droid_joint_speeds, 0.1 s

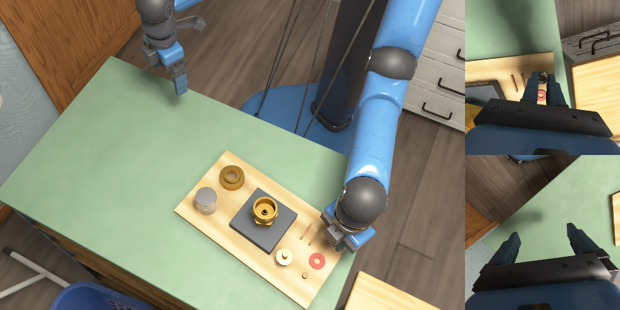R joints -21 25 86 0 -111 21, 544 -39 121, 0 0 -100, 0 100 0, 94. L joints 35 19 80 0 -99 -35, 465 489 41, 0 0 -100, 0 100 0, 19. Torso joints 777. Camera 813 594 957, -28 -39 -88, -81 59 0

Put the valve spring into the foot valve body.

[0.00, 0.00, 0.01, 0.00, 0.00, 0.00, 0.00, -0.03, 0.01, 0.26, 0.00, -0.27, 0.03, 0.85, 0.000]
